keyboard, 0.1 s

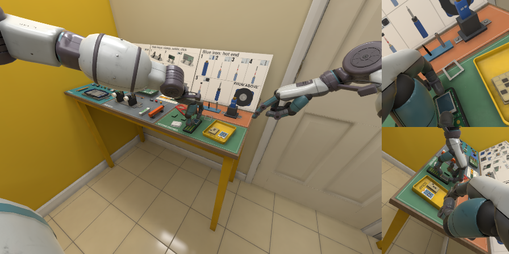R 319 295 443, -10 99 5, -87 -11 49, 0, tips 44 96 117, 40 136 150, 7 50 80. L 19 389 576, 3 100 -3, -49 -1 -87, 19, tips 25 -30 134, 26 -84 135, 9 -55 81. Camera 399, 0 59 81, 100 0 0

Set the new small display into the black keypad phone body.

L> x1 thumb 0 1 1 index 0 -2 0
